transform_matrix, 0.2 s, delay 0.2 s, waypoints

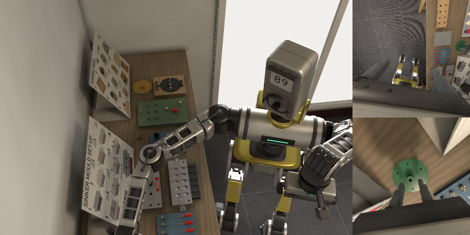R 540 -448 865, 0 0 -100, -98 19 0, 36. L 446 40 1303, 0 0 -100, 0 -100 0, 110. Base. Camera 928 -156 2166, -63 -17 -76, -22 97 -3
right matrix: -0.191 -0.982 -0.001 0.540 -0.982 0.191 0.003 -0.448 -0.003 0.002 -1.000 0.865; gripper: 0.036
left matrix: 1.000 0.001 0.002 0.446 0.001 -1.000 -0.001 0.040 0.002 0.001 -1.000 1.303; gripper: 0.110
base: 0.000 0.000 0.000

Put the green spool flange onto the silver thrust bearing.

right matrix: -0.195 -0.981 0.006 0.536 -0.981 0.195 -0.001 -0.454 0.000 -0.006 -1.000 0.855
